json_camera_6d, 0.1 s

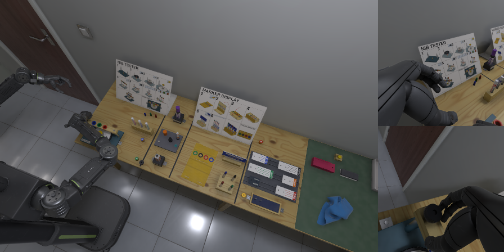R -664 -34 1424, 0 44 90, -19 -88 43, 37, tips 13 14 105, 20 69 105, 5 58 104, -9 34 56, -18 33 50. L -713 -215 1256, 52 68 52, -58 73 -36, 41, tips 13 -13 105, 20 -66 106, 5 -66 105, -9 -34 55, -18 -32 50. Base. Camera 1382, 0 -44 -90
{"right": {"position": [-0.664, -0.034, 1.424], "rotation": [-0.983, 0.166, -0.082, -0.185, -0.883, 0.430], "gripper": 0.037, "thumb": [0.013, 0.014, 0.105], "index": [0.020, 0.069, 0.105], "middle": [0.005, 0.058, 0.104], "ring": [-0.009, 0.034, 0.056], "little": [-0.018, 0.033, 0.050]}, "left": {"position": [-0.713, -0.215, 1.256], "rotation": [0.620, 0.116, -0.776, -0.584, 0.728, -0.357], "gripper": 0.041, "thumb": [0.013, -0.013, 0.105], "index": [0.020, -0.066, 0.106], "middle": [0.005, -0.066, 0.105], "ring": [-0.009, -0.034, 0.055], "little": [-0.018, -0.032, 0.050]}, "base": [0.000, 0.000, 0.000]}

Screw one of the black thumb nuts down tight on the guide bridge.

{"right": {"position": [-0.657, -0.031, 1.422], "rotation": [-0.983, 0.166, -0.084, -0.186, -0.883, 0.431], "gripper": 0.023, "thumb": [0.013, 0.014, 0.105], "index": [0.020, 0.059, 0.104], "middle": [0.005, 0.064, 0.105], "ring": [-0.009, 0.034, 0.056], "little": [-0.018, 0.032, 0.050]}, "left": {"position": [-0.713, -0.215, 1.256], "rotation": [0.620, 0.117, -0.776, -0.584, 0.729, -0.357], "gripper": 0.041, "thumb": [0.013, -0.012, 0.105], "index": [0.021, -0.066, 0.106], "middle": [0.005, -0.066, 0.105], "ring": [-0.009, -0.034, 0.055], "little": [-0.018, -0.032, 0.050]}, "base": [0.000, 0.000, 0.000]}
